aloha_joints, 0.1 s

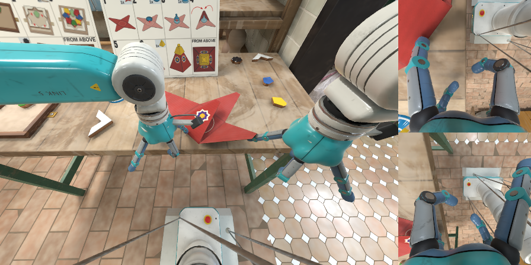R joints 43 46 -77 128 53 -90 -47, 255 -187 893, -4 -5 -100, -71 70 -1, 36, tips 0 -25 111, 96 0 109, 0 25 111, -91 0 113. L joints 45 26 -75 98 -130 86 -55, 329 96 833, -2 4 -100, -70 -71 -1, 36, tips 0 25 111, 79 0 120, 0 -24 111, -95 0 110. Torso joints 576. Base. Head 0 55. Camera 148 0 1160, 57 0 -82, 0 -100 0
[0.783, 0.447, -1.310, 1.713, -2.270, 1.504, -0.961, 0.29, 0.000, 0.025, 0.111, 0.079, 0.000, 0.120, 0.000, -0.024, 0.111, -0.095, 0.000, 0.110, 0.750, 0.799, -1.336, 2.225, 0.923, -1.576, -0.817, 0.29, 0.000, -0.025, 0.111, 0.096, 0.000, 0.109, 0.000, 0.025, 0.111, -0.091, 0.000, 0.113, 0.576, 0.000, 0.000, 0.000, -0.001, 0.959]

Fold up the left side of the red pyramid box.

[0.774, 0.470, -1.319, 1.749, -2.248, 1.542, -0.947, 0.29, 0.000, 0.025, 0.111, 0.064, 0.000, 0.127, 0.000, -0.025, 0.112, -0.097, 0.000, 0.108, 0.750, 0.799, -1.336, 2.224, 0.923, -1.575, -0.819, 0.29, 0.000, -0.025, 0.111, 0.096, 0.000, 0.109, 0.000, 0.025, 0.111, -0.094, 0.000, 0.110, 0.576, 0.000, 0.000, 0.000, -0.003, 0.959]
